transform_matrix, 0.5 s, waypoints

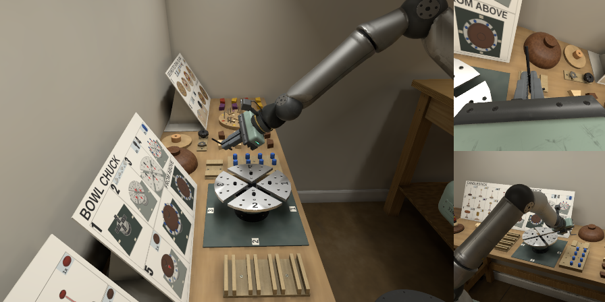R 725 -236 134, 77 -18 -61, 11 -91 41, 4. Base. Camera 715 541 556, 1 -87 -50, -100 0 -2
matrix: 0.623 0.106 0.775 0.725 0.379 -0.908 -0.181 -0.236 0.684 0.406 -0.606 0.134; gripper: 0.004
base: 0.000 0.000 0.000

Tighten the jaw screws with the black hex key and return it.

matrix: 0.153 0.802 0.578 0.747 0.974 -0.221 0.048 -0.289 0.166 0.555 -0.815 0.070; gripper: 0.000
